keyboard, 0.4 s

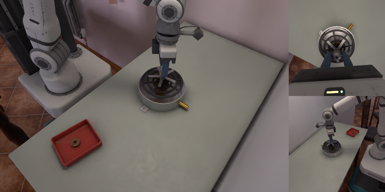R 72 468 488, 0 100 -1, 2 -1 -100, 35. Camera 604, 1 79 62, 100 -1 0

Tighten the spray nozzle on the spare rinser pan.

> r1 q46
